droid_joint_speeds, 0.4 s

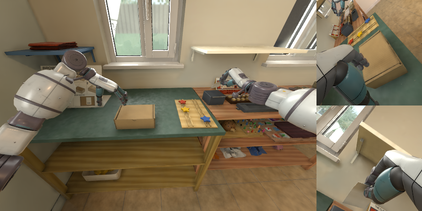R joints 107 71 -72 97 -13 -22 96, 941 -467 193, 82 4 -57, 57 4 82, 0, tips 21 48 153, 30 63 155, 6 67 154. L joints 96 37 -30 89 83 -97 -50, 819 229 121, 15 5 -99, -10 99 3, 116, tips 22 10 153, 30 -126 154, 6 -126 154. Torso joints 274. Base. Head -3 33. Camera 269 -5 444, 84 -4 -54, -5 -100 0

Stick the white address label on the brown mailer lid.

[-0.06, -0.11, 0.04, 0.47, 0.02, -0.60, -0.13, 1.00, 0.000, 0.000, 0.000, 0.000, 0.000, 0.000, 0.000, 0.000, 0.000, 0.00, 0.00, 0.00, 0.00, 0.00, 0.00, 0.00, 0.03, 0.000, 0.000, 0.000, 0.000, 0.000, 0.000, 0.000, 0.000, 0.000, 0.001, 0.000, 0.000, 0.000, 0.00, 0.00]
